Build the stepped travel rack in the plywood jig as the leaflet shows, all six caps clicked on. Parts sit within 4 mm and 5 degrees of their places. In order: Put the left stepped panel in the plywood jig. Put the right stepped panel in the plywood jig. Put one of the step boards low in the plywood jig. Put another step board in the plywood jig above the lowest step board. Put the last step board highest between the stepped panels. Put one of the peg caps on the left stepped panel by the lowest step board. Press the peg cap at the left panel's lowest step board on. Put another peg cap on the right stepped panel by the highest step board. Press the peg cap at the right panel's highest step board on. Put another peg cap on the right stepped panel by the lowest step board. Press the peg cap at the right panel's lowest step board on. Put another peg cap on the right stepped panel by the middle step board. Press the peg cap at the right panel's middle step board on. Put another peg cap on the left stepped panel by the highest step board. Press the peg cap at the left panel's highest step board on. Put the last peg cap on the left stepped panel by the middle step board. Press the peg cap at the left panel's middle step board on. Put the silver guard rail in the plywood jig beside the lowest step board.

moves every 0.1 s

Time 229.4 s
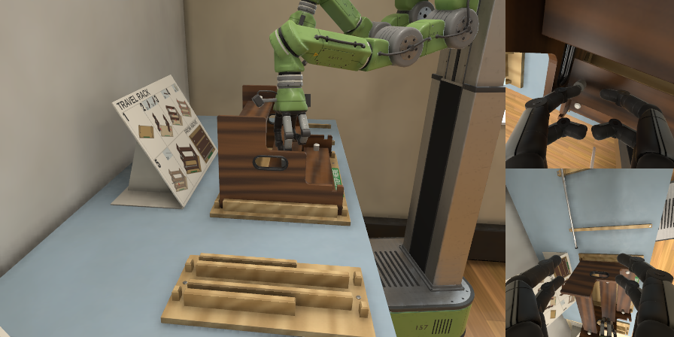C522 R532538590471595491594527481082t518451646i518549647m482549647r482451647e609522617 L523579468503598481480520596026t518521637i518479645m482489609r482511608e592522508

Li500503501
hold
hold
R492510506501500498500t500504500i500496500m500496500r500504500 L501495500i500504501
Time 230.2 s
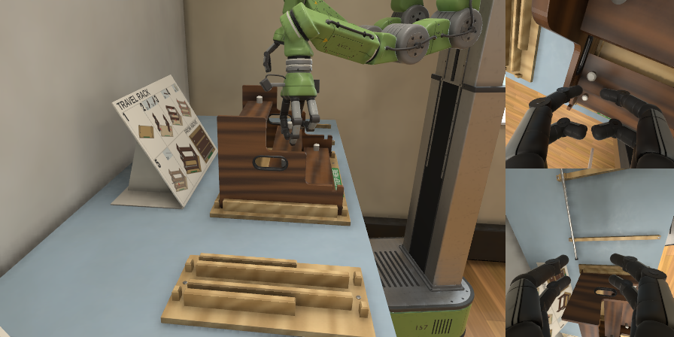C522 R521552599480598493597519483058t518463646i518537647m482537647r482463647e603525617 L528569464499598480475519595024t518521637i518481647m482489609r482511608e596520508

R475538526502499495500t500511500i500488500m500488500r500512500 L540484473498490509500
R474538526502499495500t500511500i500488500m500488500r500512500 L542492468499489507500i500498500
R472539526503498495500t500505500i500497500m500498500r500504500 L540496466499489506500
R471540526503498495500t500505499i500492498m500492498r500508498 L538499465499489505500
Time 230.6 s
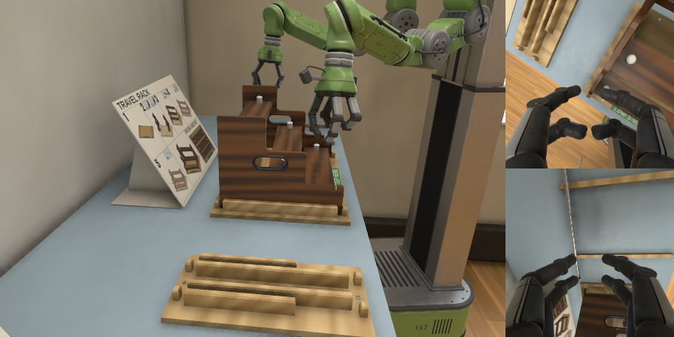C522 R510569610489599496598510486037t518473646i518526647m482527647r482473647e592527619 L545566451491597477459517590026t518521637i518479647m482489609r482511608e609524508

R472540526502499495500t500502500i500498500m500497500r500502500 L538500465499488505500
R473539526502499495500t500504500i500496500m500496500r500504500 L539500465500488505500
R474538525503499495500t500504499i500495499m500495499r500505499 L540500466500488505500
R478536522502499496500t500510497i500485495m500485495r500515495 L540499465499487504500
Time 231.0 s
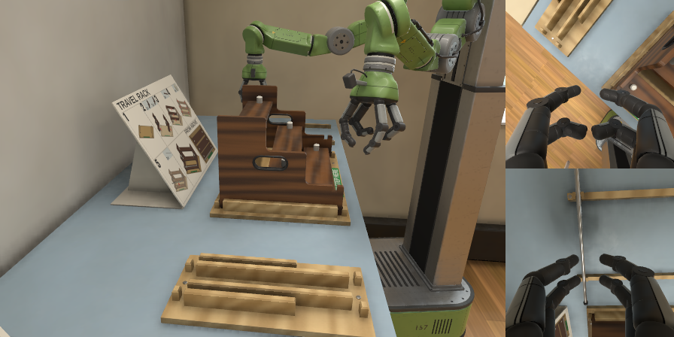C522 R498586620499600499599501488027t518478646i518521646m482521646r482479646e578526621 L560566436488596476443513581026t518521637i518479647m482489608r482511608e617526507

R484534516502499498500t500500501i500499500m500499500r500501500 L539499466499487504500
R491532509t500504499i500493498m500493498r500507498 L539498467500488504500
R497528504t500496502i500508503m500508503r500493503 L537497469500488504500
R501517501 L531498474499490503500
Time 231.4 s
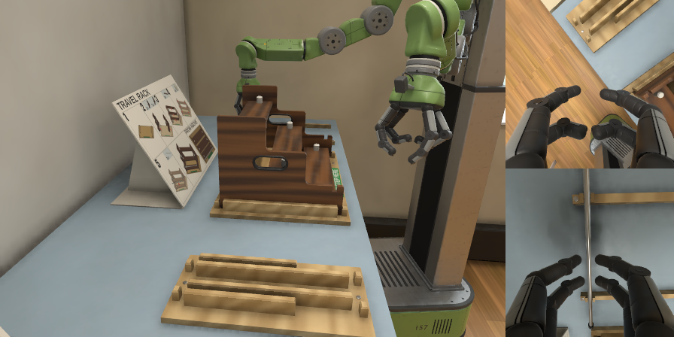C522 R494598623501600500599499489021t518480646i518517645m482517645r482483645e571526623 L576565422486595474429509569026t518521637i518479647m482489609r482511608e621527504

L524498481499492503500
Ri500503501 L514498491
L505498498
hold
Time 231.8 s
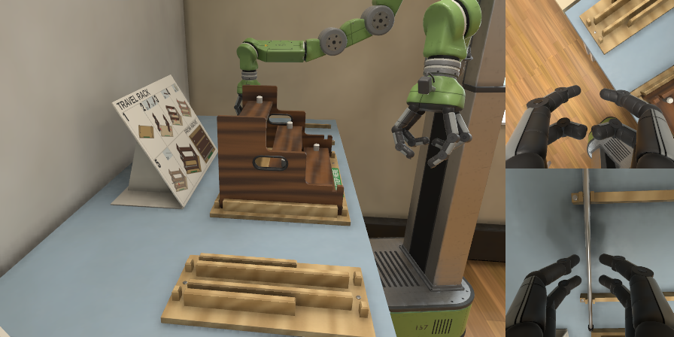C522 R495599623500600500599501489028t518478646i518522647m482522647r482479647e572527623 L581565418486595472425508566026t518521637i518479647m482489609r482511608e622527502

hold
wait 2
R501499501
R500500502
hold
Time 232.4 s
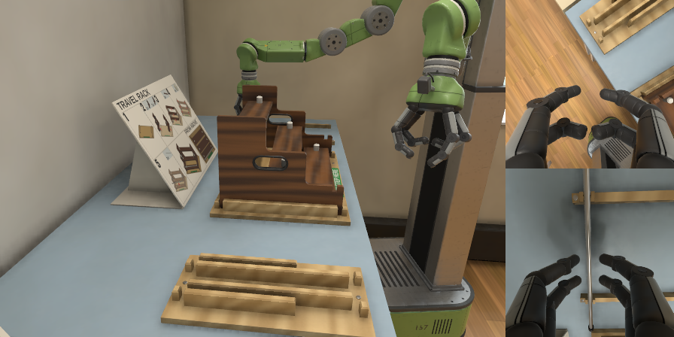C522 R494599623500600500599500489028t518478646i518522647m482522647r482479647e571527623 L581565418486595472425508566026t518521637i518479647m482489609r482511608e622527502

hold
hold
R501509500t500502500i500497500m500497500r500503500
R501519500i500497499m500497499r500503499
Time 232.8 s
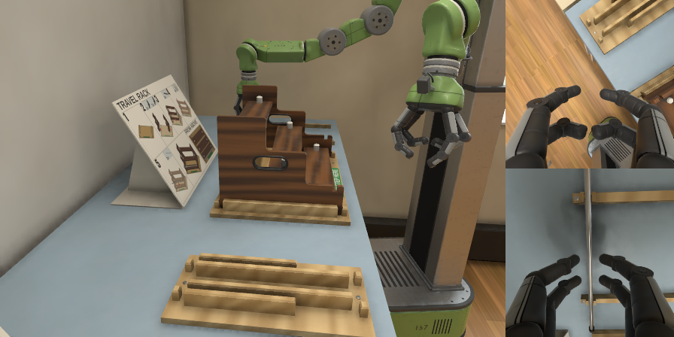C522 R494601624499600500599501489027t518479646i518522647m482522647r482479647e571527623 L581565418486595472425508566026t518521637i518479647m482489609r482511608e622527502

R501523499499500499500t500507498i500489497m500489497r500511497
R500520500t500501500i500499500m500499500r500501500
R501512500t500505498i500492498m500492498r500508498
Rt500499501i500502502m500502502r500497502
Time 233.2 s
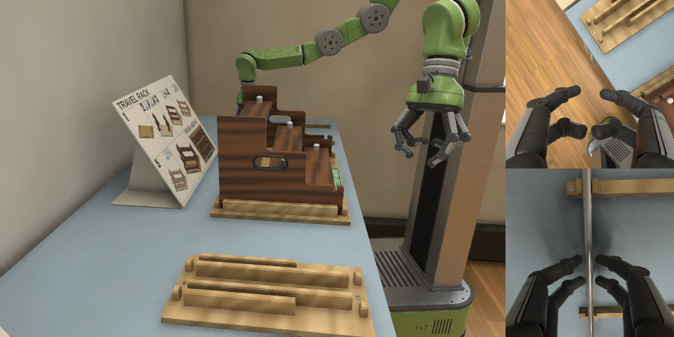C522 R494609623501600500599499489018t518483646i518516645m482516645r482485645e569527623 L580565418486595472425508566026t518521637i518479647m482489609r482511608e622527502

Rt500503500i500495499m500495499r500505499
Rt500499502i500503502m500504502r500496502
Rt500501501i500499501m500499501r500501501
Rt500504501i500497501m500497501r500503501
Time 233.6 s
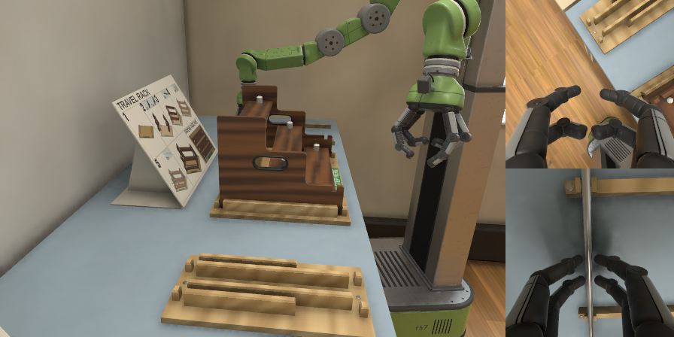C522 R494609623500600500599500489016t518484647i518515646m482515646r482485646e569528623 L581565418486595472425508566026t518521637i518479647m482489609r482511608e622527502

Rt500505500
Rt500506500i500494500m500495500r500505500
Rt500506500i500495500m500495500r500505500
Rt500503498i500496498m500495498r500505498
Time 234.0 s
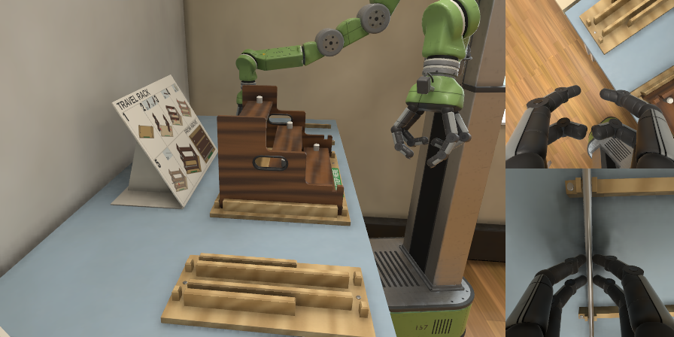C522 R494609623500600500599500489007t518488648i518511647m482512647r482488647e569528623 L580565418486595472425508566026t518521637i518479647m482489609r482511608e622527502

Rt500509496i500487494m500487494r500513494
Rt500514492i500479489m500479489r500521489
Rt500516492i500478488m500478488r500523488
hold
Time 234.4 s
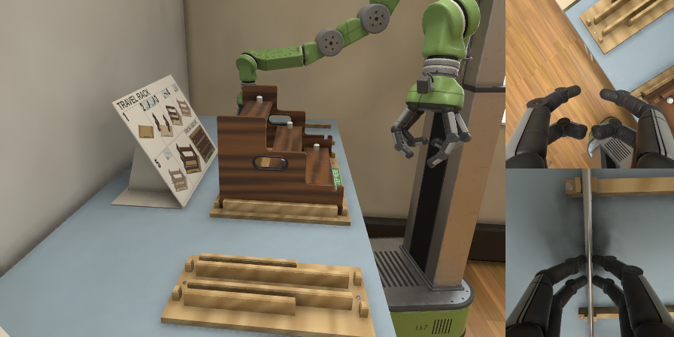C522 R494609623501600500599499489004t518490646i518510646m482510646r482490646e569528623 L580565418486595472425508566026t518521637i518479647m482489609r482511608e622527502

hold
R501484500i500479489m500479489
R500469498
R497460491
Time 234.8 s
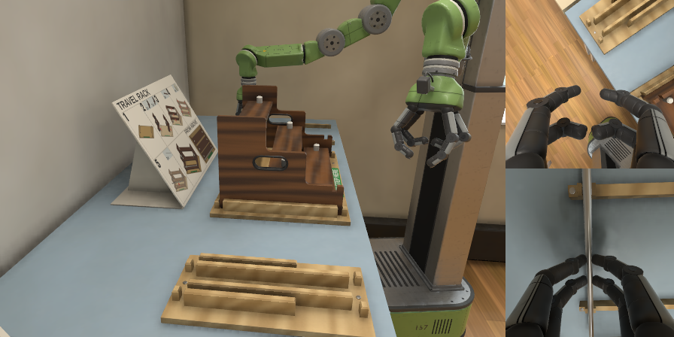C522 R494603623500600499599500489004t518490646i518510646m482510646r482490646e571527623 L580565418486595472425508566026t518521637i518479647m482489609r482511608e622527502

R495459482
R492457472
R490456466
R489456464
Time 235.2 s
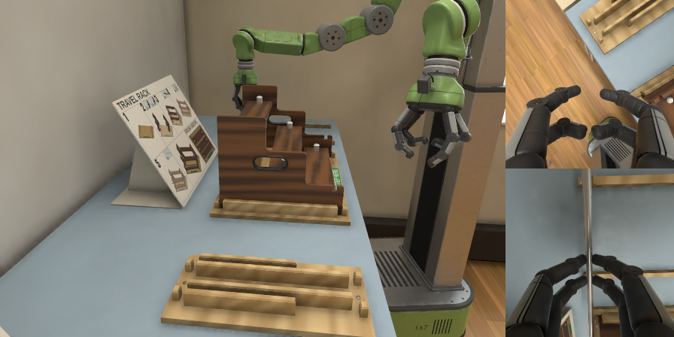C522 R491586612500600500599500489004t518490646i518510646m482510646r482490646e568522618 L581565418486595472425508566026t518521637i518479647m482489609r482511608e622527502

R490456464499500500500
R490455464 L501499501
R491456465
R494456463499500500500
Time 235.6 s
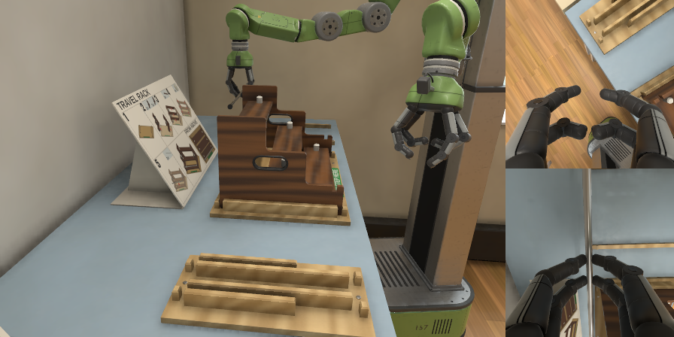C522 R487568597500600499599500489004t518490646i518510646m482510646r482490646e563512611 L580565418486595472425508566026t518521637i518479647m482489609r482511608e622527502

R498459462
R504462460
R510464458499500500500
R519469457e507484480 Le499501500
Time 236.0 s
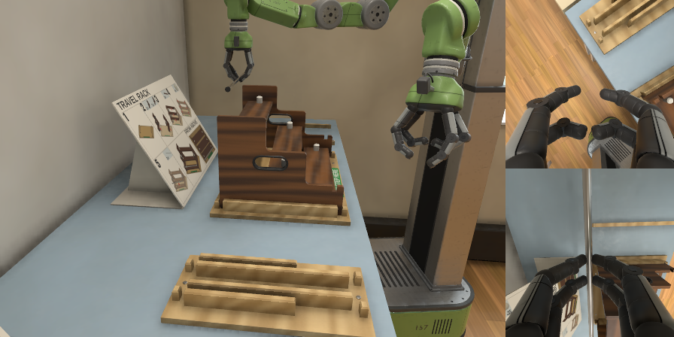C522 R488552579500600498599500488004t518490646i518510646m482510646r482490646e561503603 L580565418486595472425508566026t518521637i518479647m482489609r482511608e622527502

R527475458e512489481 Le499502499
R534483460
R539489462
R543496464499500499500
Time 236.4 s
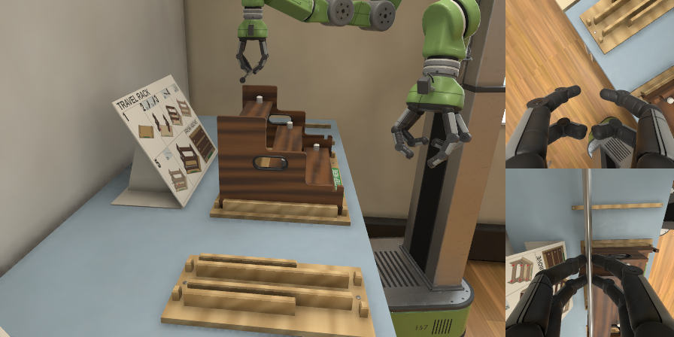C522 R501544562499600498599501488004t518490646i518510646m482510646r482490646e569502595 L581565418486595472425508566026t518521637i518479647m482489609r482511608e622528502

R545500465
R545505466
R544508466
R542512464
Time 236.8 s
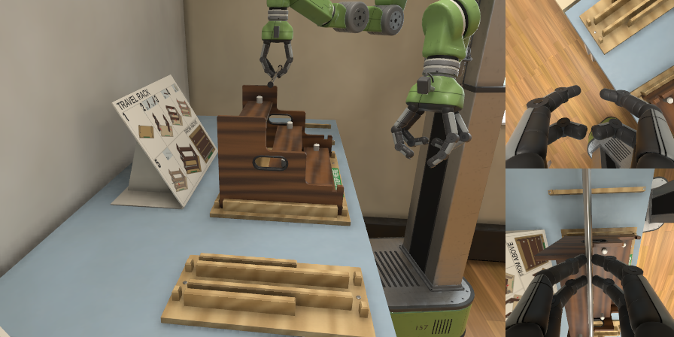C522 R522546545499600497599500488004t518490646i518510646m482510646r482490646e582508589 L581565418486595472425508566026t518521637i518479647m482489609r482511608e622528502

R540515463
R537519463499500500500 Le500497499
R534523462
R530527462
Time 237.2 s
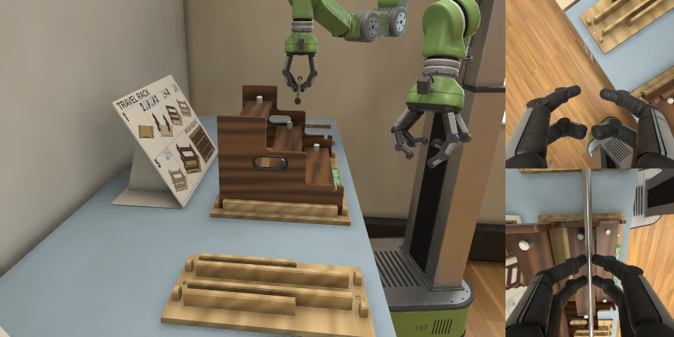C522 R535554531499600497599500488004t518490646i518510646m482510646r482490646e588514584 L580565418486595472425508566026t518521637i518479647m482489609r482511608e622527502

R527530462
R524533462
R522534462
R520534463498500500500
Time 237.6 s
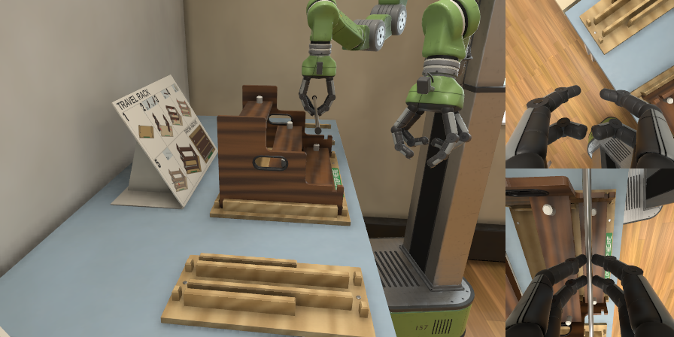C522 R545567514500600498599500488004t518490646i518510646m482510646r482490646e591520576 L580565418486595472425508566026t518521637i518479647m482489609r482511608e622527503

R519534464
R517531469
R513526476
R508525486
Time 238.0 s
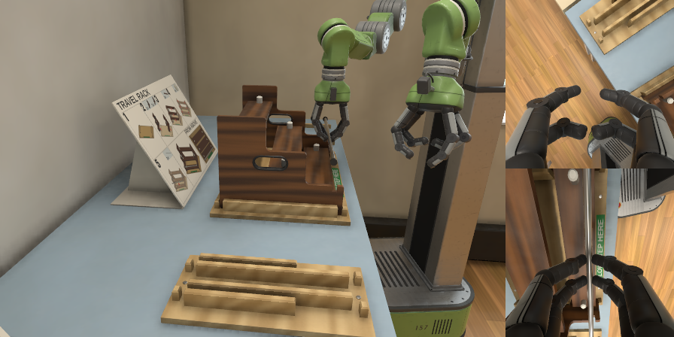C522 R552581501500600497599500488004t518490646i518510646m482510646r482490646e593520569 L580565418486595472425508566026t518521637i518479647m482489609r482511608e622527503

R504523494
R502514500
R500504501
hold
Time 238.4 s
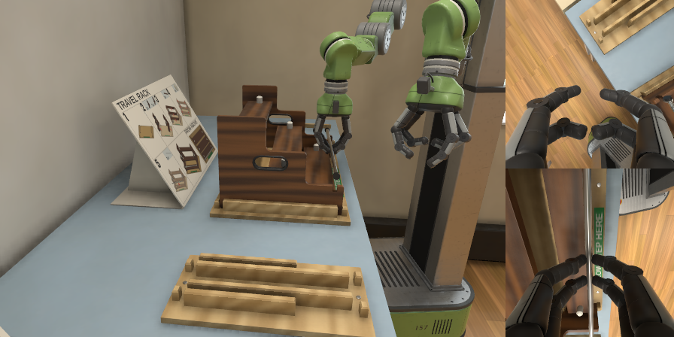C522 R553588499500600496599500488004t518490646i518510646m482510646r482490646e593521568 L580565418486595472425508566026t518521637i518479647m482489609r482511608e622527503

hold
hold
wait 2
R500499502
hold
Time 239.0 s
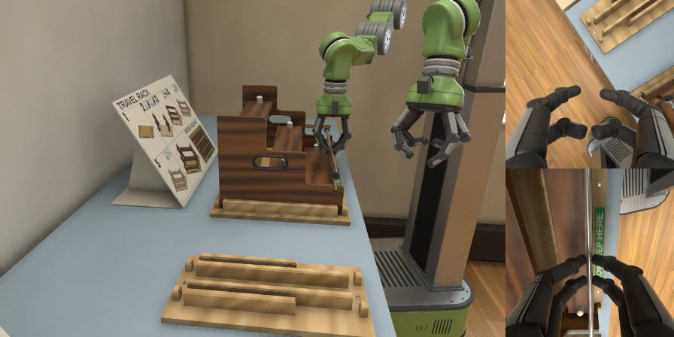C522 R553588499500600496599500488004t518490646i518510646m482510646r482490646e593521568 L580565418486595472425508566026t518521637i518479647m482489609r482511608e622527503

hold
hold
R501503501
R501508501
R501509502
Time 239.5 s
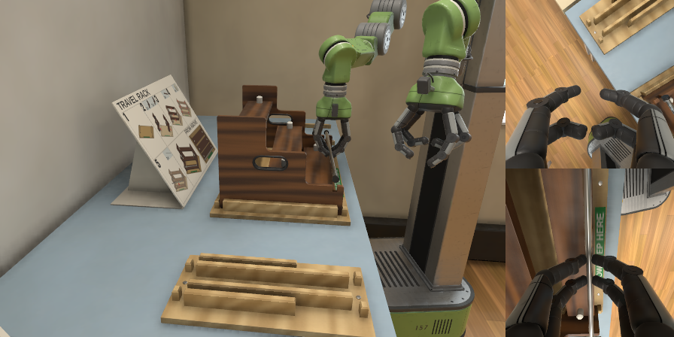C522 R553590499500600496599500488004t518490646i518510646m482510646r482490646e593521568 L580565418486595472425508566026t518521637i518479647m482489609r482511608e622527503

R500507501i500480490m500480490r500523488
R500504498
R500501496
R501500497
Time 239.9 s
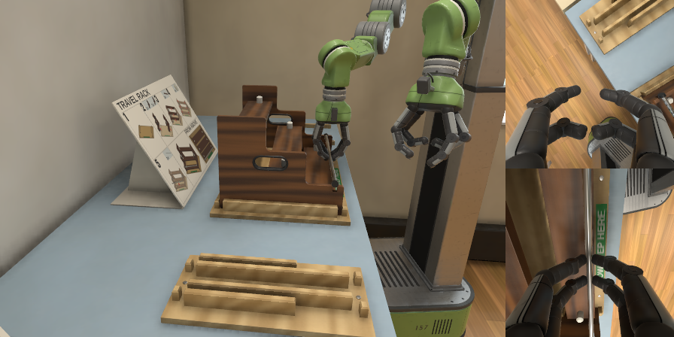C522 R553592498500600496599500488004t518490646i518510646m482510646r482490646e592521566 L580565418486595472425508566026t518521637i518479647m482489609r482511608e622527503

R501502499501500500500
R501503501502500500500
R501504501502500500500
R501504503
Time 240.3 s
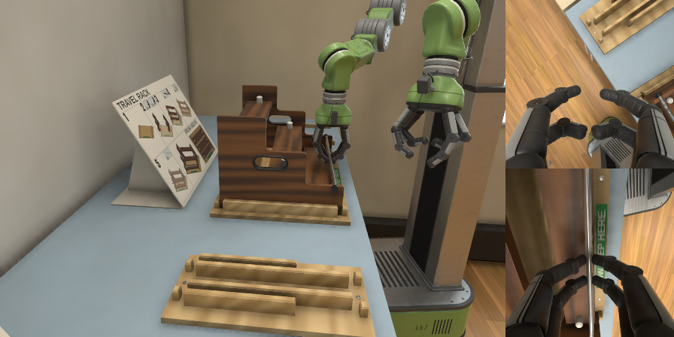C522 R553594498500600499599500488004t518490646i518510646m482510646r482490646e592518564 L580565418486595472425508566026t518521637i518479647m482489609r482511608e622527503

R501503503501500500500
hold
R501499502
hold
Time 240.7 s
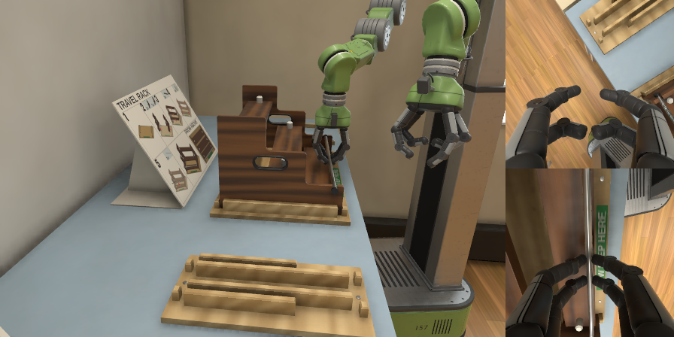C522 R553595498500600500599500488004t518490646i518510646m482510646r482490646e591518564 L580565418486595472425508566026t518521637i518479647m482489609r482511608e622527503

hold
Rt500512495i500484493m500484493r500518492
Rt500504498i500495498m500494498r500506497
Rt500499500i500501500m500501500r500499500
Rt500499500i500501500m500501500r500499500
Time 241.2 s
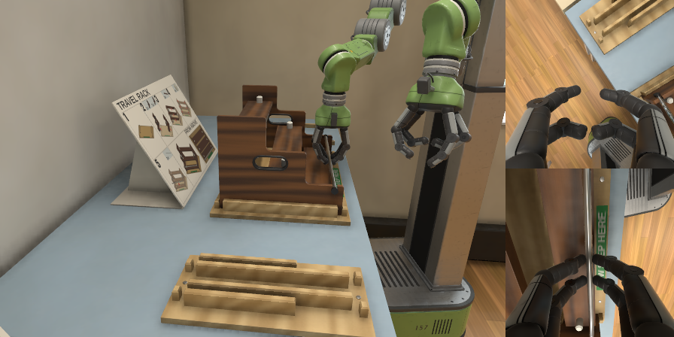C522 R553595498500600500599500488007t518488647i518511646m482511646r482488646e591518564 L580565418486595472425508566026t518521637i518479647m482489609r482511608e622527503

Rt500498500i500501500m500502500r500498500
Rt500498500i500502500m500502500r500498500
R502500501t500495500i500505500m500505500r500495500
Ri500505500
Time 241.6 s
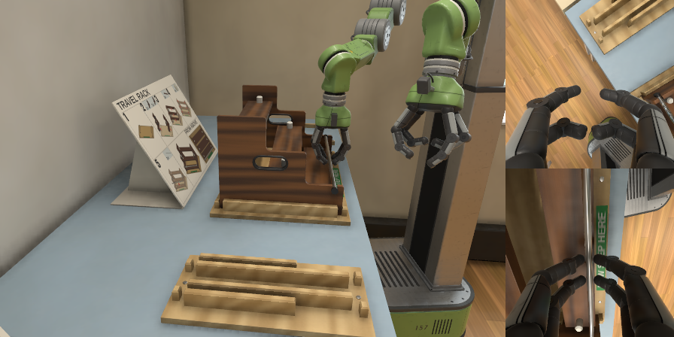C522 R553595498500600500599500488014t518485647i518514646m482514646r482485647e592518564 L580565418486595472425508566026t518521637i518479647m482489609r482511608e622527503

hold
hold
Rm500501500
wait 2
R501487502t500495500i500506500m500506500r500495500
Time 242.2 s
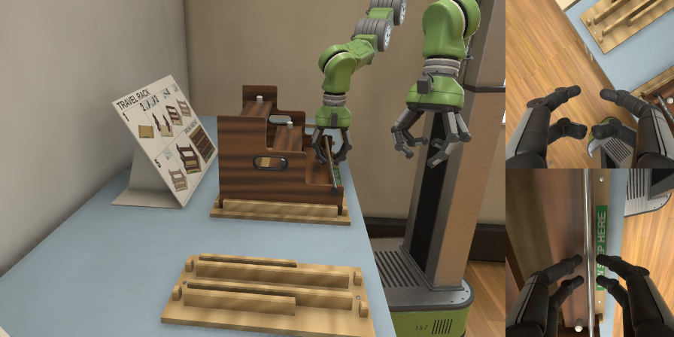C522 R553595498500600500599500488019t518482647i518517647m482517647r482483647e592518564 L580565418486595472425508566026t518521637i518479647m482489609r482511608e622527503

R501474502t500489500i500511500m500511500r500489500
R504466504t500490500r500490500
R509464507
R515464512
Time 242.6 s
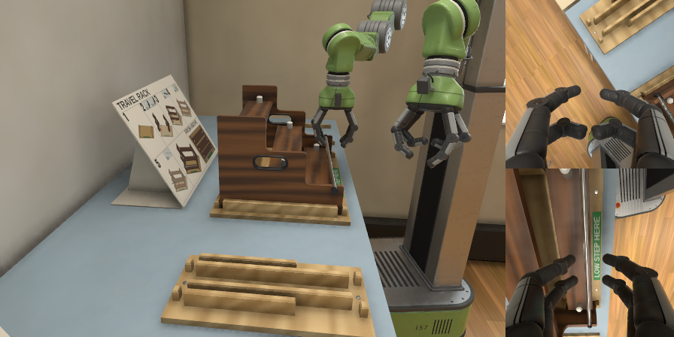C522 R555581500500600499599500488040t518472647i518527647m482528647r482473647e594520567 L580565418486595472425508566026t518521637i518479647m482489609r482511608e622527503

R518466515
R520468516
R520469515
R517473513
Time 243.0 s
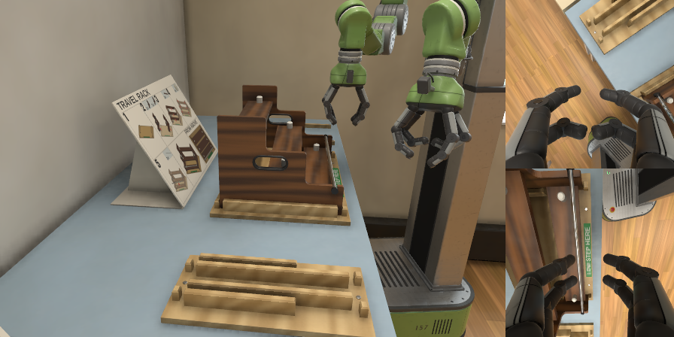C522 R563568506500600498599500488040t518472647i518528647m482528647r482472647e599522573 L581565418486595472425508566026t518521637i518479647m482489609r482511608e622527502

R513479511
R508488507
hold
hold
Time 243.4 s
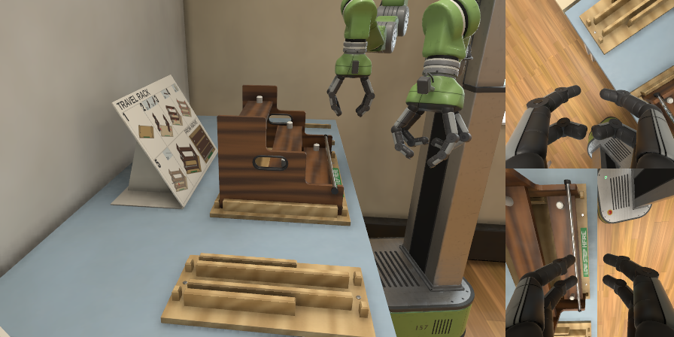C522 R565564508500600499599500488040t518472647i518528647m482528647r482472647e601521575 L580565418486595472425508566026t518521637i518479647m482489609r482511608e622527502

hold
hold
hold
hold
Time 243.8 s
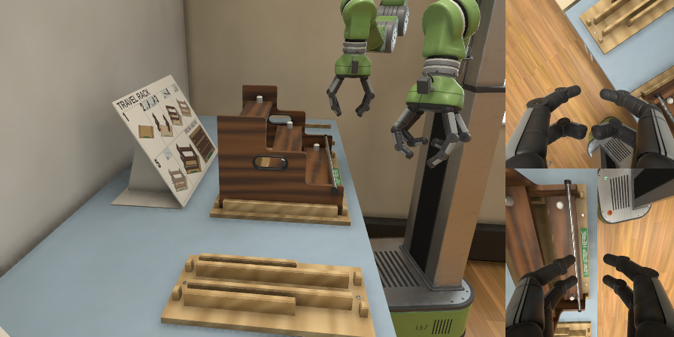C522 R565564508500600500599500488040t518472647i518528647m482528647r482472647e600520575 L580565418486595472425508566026t518521637i518479647m482489609r482511608e622527502

hold
hold
hold
hold
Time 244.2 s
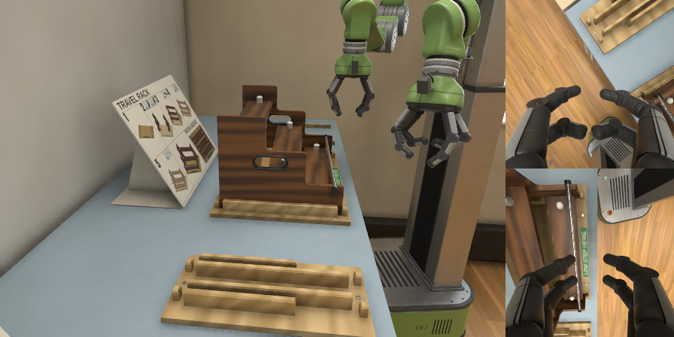C522 R565564508500600500599500488040t518472647i518528647m482528647r482472647e600520574 L580565418486595472425508566026t518521637i518479647m482489609r482511608e622527502

done
